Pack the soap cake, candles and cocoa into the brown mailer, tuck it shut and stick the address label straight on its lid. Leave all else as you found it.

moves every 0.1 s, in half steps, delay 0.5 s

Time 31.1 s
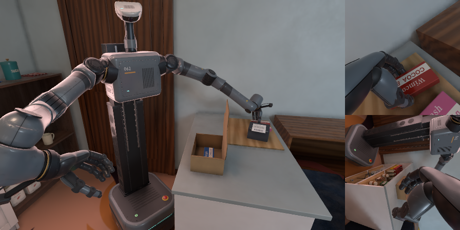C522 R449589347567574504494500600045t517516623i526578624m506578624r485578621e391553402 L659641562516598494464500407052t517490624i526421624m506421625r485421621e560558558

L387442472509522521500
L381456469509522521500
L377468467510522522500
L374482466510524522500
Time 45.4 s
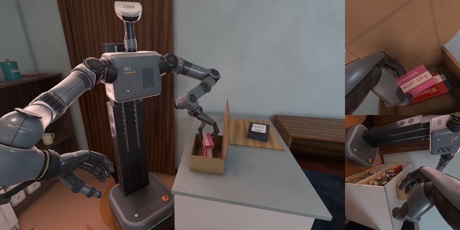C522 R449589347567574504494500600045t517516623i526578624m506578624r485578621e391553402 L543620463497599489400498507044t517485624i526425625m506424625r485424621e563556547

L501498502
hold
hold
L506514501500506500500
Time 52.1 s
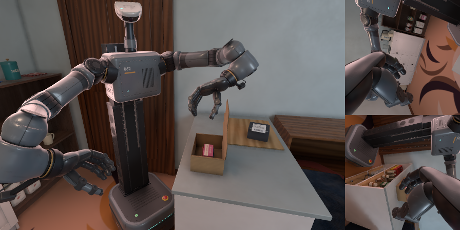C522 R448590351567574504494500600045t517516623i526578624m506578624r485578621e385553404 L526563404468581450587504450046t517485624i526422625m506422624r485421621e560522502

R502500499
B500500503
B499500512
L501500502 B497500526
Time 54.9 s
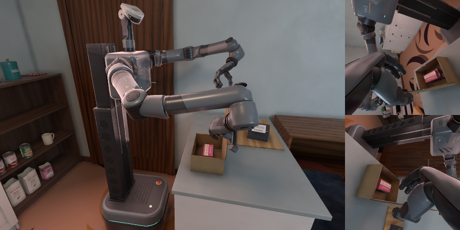C522 R550590409546574548427500569045t517516623i526578624m506578624r485578621e469553405 L572562501509581442599500515046t517485624i526422625m506422624r485421621e531522591

L499518498
L501540497
L502564496
L503578498e502530496
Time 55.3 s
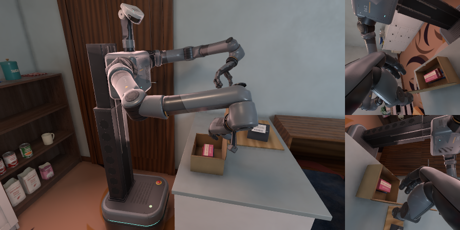C522 R550590409546574548428500569045t517516623i526578624m506578624r485578621e468553405 L572562501509581442599500515046t517485624i526422625m506422624r485421621e531522590

L502584499e502530496
L501580497e501532494
L499566496
L501546497
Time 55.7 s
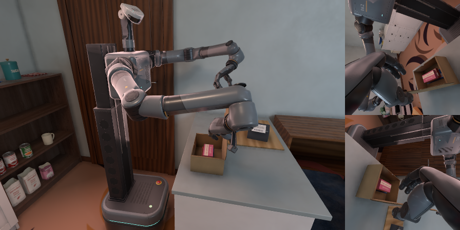C522 R550590409546574548428500569045t517516623i526578624m506578624r485578621e468553405 L572567500509581442599500515046t517485624i526422625m506422624r485421621e531524590

L500526500
hold
hold
hold
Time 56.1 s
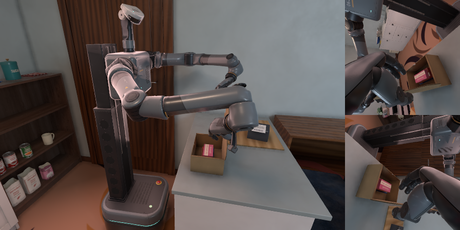C522 R550590409546574548428500569045t517516623i526578624m506578624r485578621e468554405 L572585500508581442599501515046t517485624i526422625m506422624r485421621e532531589

hold
R506510498 L500516500500502500500
R511524498500502500500 L500534500
R512534507 L497544492500502500500
R508538516t500503500i500498500m500498500r500497500 L497544485t500497500i500503500m500502500r500503500
R503538519t500505500i500496500m500495500r500495500 L496538483t500495500i500505500m500505500r500505500e501512480
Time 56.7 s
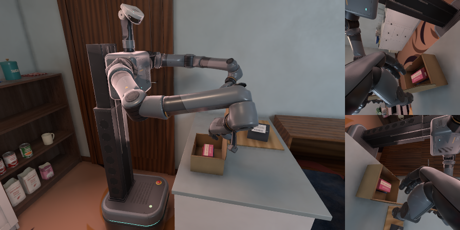C522 R550590409546574548428500569045t517516623i526578624m506578624r485578621e468553405 L572589500509581442599500515046t517485624i526422625m506422624r485421621e532534588

R502532518i500496500r500495500 L494532484r500505500
R502520511t500504500i500496500m500495500r500495500 L496520491t500495500i500505500m500505500r500505500
R502510506t500503500i500496500m500495500r500495500 L498512497t500495500i500505500m500504500r500506500
Rt500503500i500496500m500495500r500495500 L500504500i500505500m500504500r501506500
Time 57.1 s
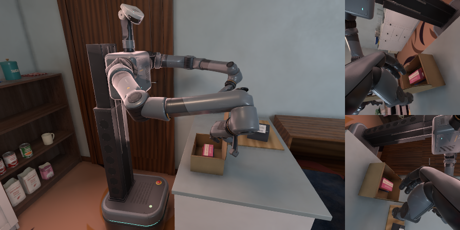C522 R552595409547574548428500570045t517516623i526578624m506578624r485578621e470555406 L572595499508581442599501514046t517485624i526422625m506422624r485421621e532537586

Rt500503500i500496500m500495500r500495500 Lt500495500i500505500m500504500r501506500
Rt500503500i500496500m500495500r500495500 Lt500495500i500505500m500504500r501506500
Rt500503500i500496500m500495500r500495500 Lt500495500i500505500m500504500r501506500
Rt500504500i500496500m500495500r500494500 Lt500495500i500505500m500504500r501506500
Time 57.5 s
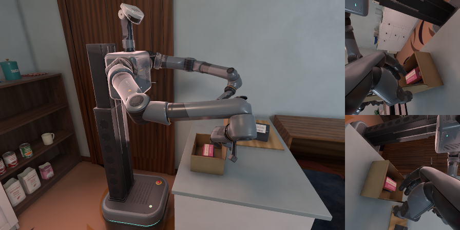C522 R553601413546574548428500570036t517521623i526574624m506573624r485573621e470558408 L571602496508581442599500514036t517480624i526427625m506427624r485427621e532540583

Rt500504500i500496500m500495500r500494500 Lt499495500i500505500m500504500r501506500
Rt500504500i500496500m500495500r501494500 Lt499494500i499505500m500504500r501506500
Rt500504500i500496500m500495500r500500499 Lt500499499i499505500m500505500r501506499
Rt500499500i500496500m500495500r500501499 Li499506500m500505500r501506499
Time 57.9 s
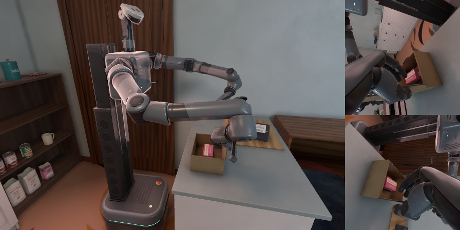C522 R553602413547574548428500570027t517524623i526569624m506567624r486567621e470558408 L571603496508581442599500514025t517474624i525433625m506432624r486434621e532540583

Ri500496500m500495500 Li499506499m500505500r500501500
Ri500496500m500495500 Li499506500m500505500
Ri500496500m500495500 Lm500505500
Ri500496500 Lm500505500
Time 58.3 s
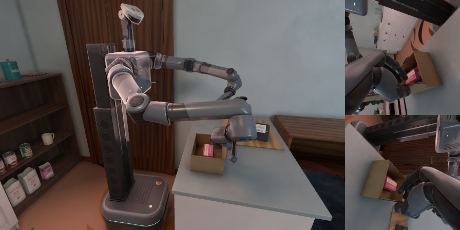C522 R553602413546574548428500570018t517528624i525564624m506560625r486561622e470558408 L571603496508581442599500514015t517469624i525440625m506437624r486442621e532540583

R497502502500504500500i500495500m500500499 L497500499500494500500t500498500i500503499m500501500r500502499
R486502507501518497500i500495500 L488500501501480497500t501486497i499508497m500502499r500503499
R476502511499530496500t500504500i500499500m500498500 L477502501499468496500t503475492i499514494m500504497r500504498
R470502516499534496500t501516496i500495497m500495498r500499500 L469502501498462497500t504470488i499515492m500506496r500505498
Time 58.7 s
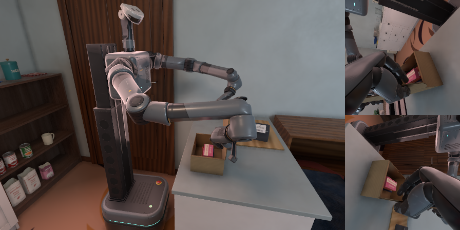C522 R553602413546574548428500570013t517527624i525559624m506555625r486562621e470558408 L571603495508581442599500514009t517470623i524446625m506443624r487444621e532540583

R469500518499534496500t502526491i499489494m500492496r500497499e410498476 L468502499496462498500t504473488e486482562
R473502521501536494500t503530488i499487493m500490495r500496499e409492479 L472502497498462497500t504472488i499515493m500507497e487472552
R476502521501536494500t503525490m500487494 L472502494497462495500i499516493e487468545
R477502523503536493500i499491496m500486493 L471504493497462495500e490462536
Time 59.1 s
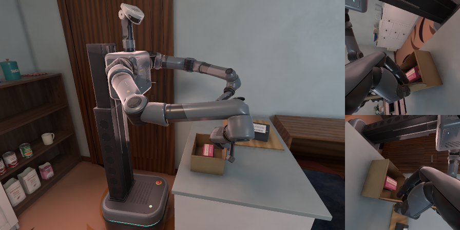C522 R552602414550574545432500574011t517526624i524554625m506553624r486562621e466559406 L570603495512581443598499520004t517469623i524451624m506446624r487444621e531540587

R478502522503534493500i499490496m500485493r500498500 L474504491497464495500
R483502521501528494500t503525490 L479504490495468496500
R488502518501524494500i499489495m500485493 L486504490497472495500
R489502517501522494500 L487504492497476495500
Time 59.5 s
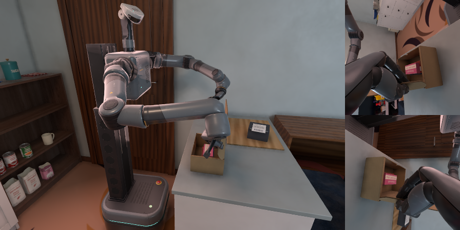C522 R547603417562573530453503588000t517534622i524548621m506553625r486559620e446559401 L564603495530580448588497546000t516465622i524452623m506448623r487444621e528536600

R492502513501518497500r500498500e469484501 L486504493496484498500e501476490
R495502511501514497500e478484500 L488504493497486499500
R498500511501512497500 L495504496496486498500
R498500511501512497500 L496504498498486497500
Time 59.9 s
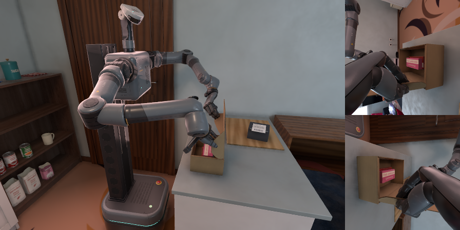C522 R542603421570570515476503597000t517534622i524547622m506552625r487557620e431558400 L559604494545578456573496568000t516466623i523453624m506448623r487445621e527527604

R497502509501512497500m500486492r500498499 L498504497498486497500
R495502511501514497500 L496504493498482497500t506472488r500504498
R494502516502524496500 L489506488497474495500
R494504523502532496500 L486508486495466496500
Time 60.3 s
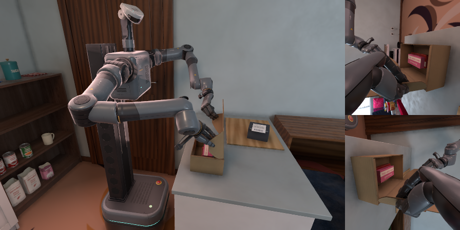C522 R541604423573568506489503599000t517534622i523547622m506551626r487556620e424555400 L556604492552576461563496577000t516466623i523453624m506449623r487446621e527522603

R494504528503532493500e483448492 L487508484492464496500
R497504524503530493500e494448492 L491508482494466494500
R498504523503528493500e485496503 L493508483495468496500
R499502524503524493500e470566523 L494508484495470496500
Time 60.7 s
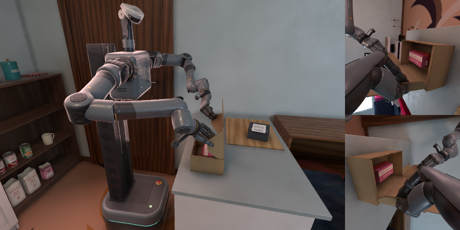C522 R540604425574567499499503600000t517534622i523547622m506551625r487554620e421553400 L554604491557575466555497584000t516466623i523453624m506449623r487446621e524537609

R502502525504524492500e460614544 L494508484494472494500
R503502522502528489500e457638569 L494510484494470494500
R500504522501530487500e460642592 L493512483493466493500
R493512519498518482500e459604585 L489518488493472486500i499516492m500504498r500502499
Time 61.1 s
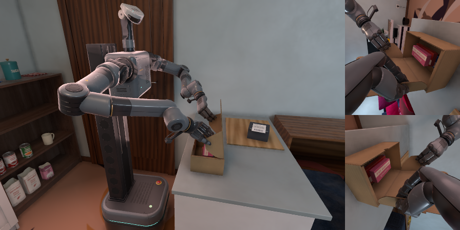C522 R539605430575564483521501598000t517534622i524547622m506550625r487554619e417544399 L551605488565572477534499594000t516466623i523453624m506449623r487446620e519558608

R484522513492502474500 L482526495494488477500
R480528506489492469500t503525490i499488493 L481532503496502469500
R478532503486488468500 L480538506498510465500
R479536502486486468500 L481542511499512462500
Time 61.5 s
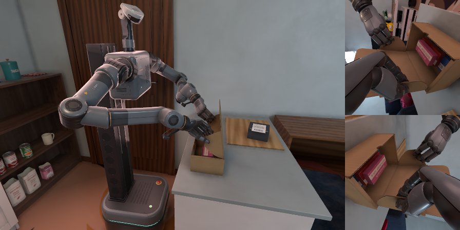C522 R539606435574561472538497592000t517534622i524547622m506549625r487553619e410563407 L550605484571570488514503599000t516466623i523453624m506449623r487447620e515571602

R484536501486488471500 L483542511500512464500
R486536500486488471500 L488542511501512466500
R487534499487488473500 L489540509501512466500t505475490i499516492m500503499
R490526492487490480500 L494534513504510473500t502488496i499508497m500501499
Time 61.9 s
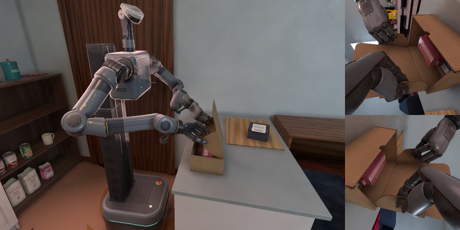C522 R536609437582546466542493591000t517534622i524548622m506549625r487553619e401576420 L546608483581558492504508600000t516465623i523453624m506449623r487447620e507582599

R493514486491492489500i499486493 L501522516506510484500t500501500i500501500m500499500r500499500
R496506486493494497500 L504512517507506493500i500499500m500499500r500498500
R497500488496494501500 L507506514506504498500t500502500m500498500r500497500
R499500491 L508504512t500502500i500496501m500497500r500497500
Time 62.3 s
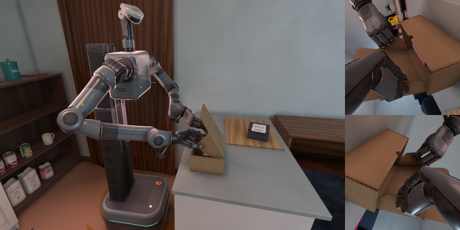C522 R532616438593523471531494595000t517535622i524548622m506548625r487553619e398574420 L542615485592535484515507599000t517465623i524452624m506450623r487448619e499587603

Lt500504500i500494501m500496500r500496500
Rt502523491i499485492m500487491 L495500511502498499500t500507500i501491498m500491500r499492501
L477496513t500504501i502484499m500490501r499492501
L457492514t500501500i502484497m500493501
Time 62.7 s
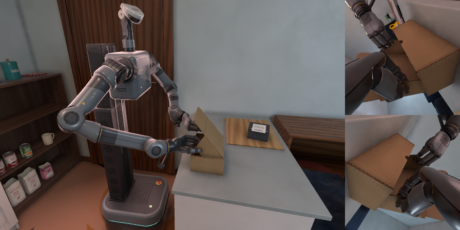C522 R530619436596512475525499597000t517535622i524548622m506549625r487553619e400572417 L540619487595522477523502597001t516467623i524451624m506449623r487448619e497587606

L441486513t501497500i501493499m500499501r500499501
L442476503502498506500t501492500i500501500m500504500r500503501
L450468490506498516500t500494500i500501501
L460458476507498524500t500495500i500502501m500505500r500505500e518502476
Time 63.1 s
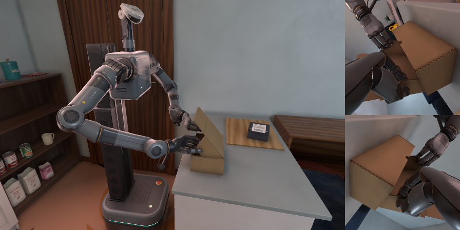C522 R530619435597512477523500597000t517535622i524549623m506549625r487553619e400570415 L540619488594523476524501597010t516471623i524445626m506443623r486442619e497586608

L468450463508498530500t500496500i500503500m500504500r500506500
L473446456511498534500t500496500i500505500m500504500r500506500
L474444455510498537500t500496500i500505500m500505500r500505500
L472444458510500537500t500496500i500504500m500504500r500504500
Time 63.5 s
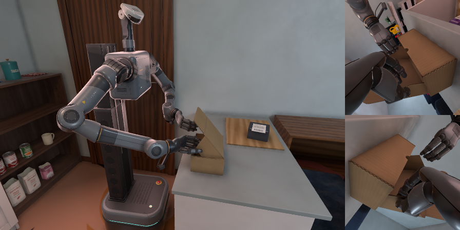C522 R530619435597512477523500597000t517535623i524548623m506549624r487553619e400570415 L529615490594525477524500597018t517470623i525433624m506438624r486438621e492587611

L470442462510500537500t500496500i500505500m500504500
L475438466508500538500t500496500i500505500e536486428
L482436469507500539500i500505500e534482429
L496440469506500534500i500505500
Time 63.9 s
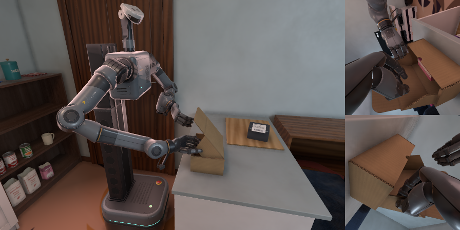C522 R530619435596512477523500597000t517535623i524548623m506549624r487553619e400570415 L521606484587545480523499597007t517464623i525436624m506444624r487444621e498588603

L512446468507500532500i500505500
L524464472504500524500t500495498i500502499m500502499
L529486478501500516500t502484494i499507496m500505498
L523498487501500509500
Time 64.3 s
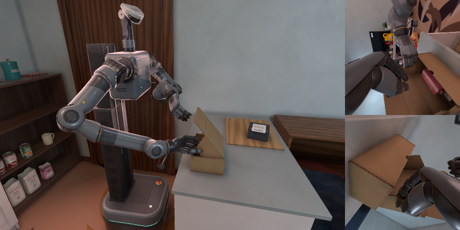C522 R530619435596512477523500597000t517535623i524548623m506549624r487553619e400570415 L515594476571568484523499597000t517459624i524442625m506448625r487448621e506586588

Lt501495498i500502499m500502499
Lt501498500i500501500m500501500
Lt500498499i500501500
hold
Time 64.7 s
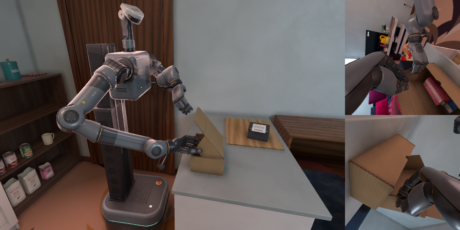C522 R530619435596512477523500597000t517535623i524548623m506549624r487553619e400570415 L516583469555583487524500597000t517459624i524446625m506448625r487448621e512582575

L503502493t500497499m500502499
Rt502523491i499484492 L506504487
L510508486
L512514492
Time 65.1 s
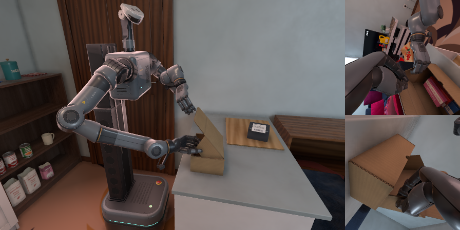C522 R530619435596512477523500597000t517535623i524548623m506549624r487553619e400570415 L519583468551585487524500597000t517457623i524445624m506449625r487448621e512581574

L511516498
L507520500
L504528502
L501536504
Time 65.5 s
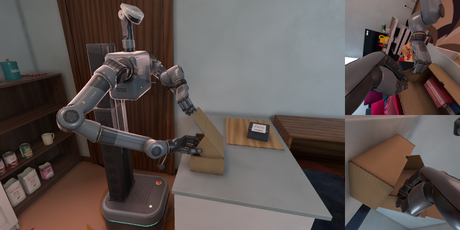C522 R530619435596512477523500597000t517535623i524548623m506549624r487553619e400570415 L520584466551585488524500597000t517457623i524445624m506449625r487448621e513581573

L496542508
R499500498 L488544508
L488548508
L492548506
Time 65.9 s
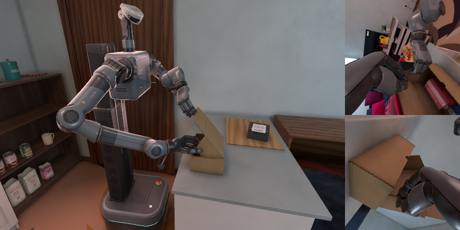C522 R530619435596512477523500597000t517535623i524548623m506549624r487553619e400570415 L520586465552584486524501597000t517457623i524445624m506449625r487451619e512581573

L496546505502498499500
Rt502522491i499483490 L499544503500498493500
L501542502498500489500
L503538501498500489500
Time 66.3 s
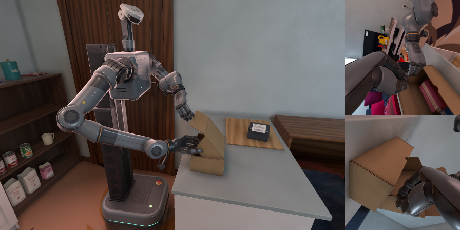C522 R530619435596512477523500597000t517535623i524548623m506549624r487553619e401570415 L517592466552584487524501597000t517457623i524445624m506449625r487452619e510584575

L506530501499500491500
hold
Rm500489493 L503500501501500502500
L500490500502500506500
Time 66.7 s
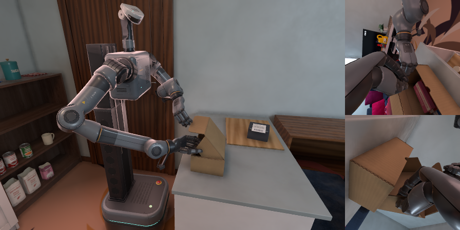C522 R530619435596513477523500597000t517535623i524548623m506549624r487553619e400570415 L516601466555582487523500597000t517457623i524445624m506449625r487452619e507587578

L500490500502500506500
L502496499
hold
hold
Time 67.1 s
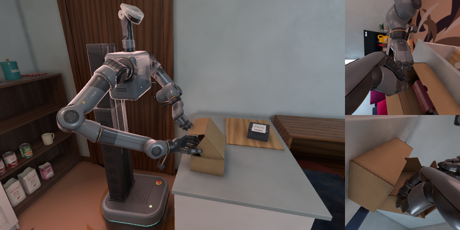C522 R530619434596513477524500597000t517534623i524548623m506549624r487553619e400570415 L516605467559579486524500597000t517457623i524445624m506449625r487451620e505589580

Rt502520493i499485491m500490494
Rt501509498i499493497m500495498
Rt500499500i500501500m500501500
Rr500501500
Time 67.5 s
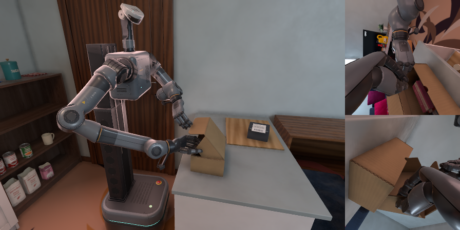C522 R530619434596512477524500597000t517534623i524548623m506549624r487553619e400570415 L516603466557581486524500597000t517457623i524445624m506449625r487451620e506588580

Rt500499500i500501500m500502500r500502500
Rt500498500i500502500m500502500r500503500
Rt500496500i500503500m500504500r500505500
Rt500493500i501512501m500511500r499508501
Rt500496500m500511500
Rt500499500i501509501m500509500r500505501
Rt500503500i500504501r500502501
